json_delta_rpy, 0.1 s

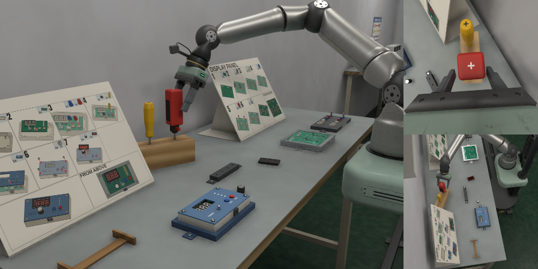R 626 219 177, 19 43 -88, 92 -40 0, 69. Base. Camera -90 1128 422, 55 -79 -28, -82 -57 0

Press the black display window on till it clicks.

{"arm": {"position": {"x": -9.9, "y": -11.6, "z": 4.5}, "rotation": {"roll": -1.5, "pitch": -0.2, "yaw": 0.9}}}
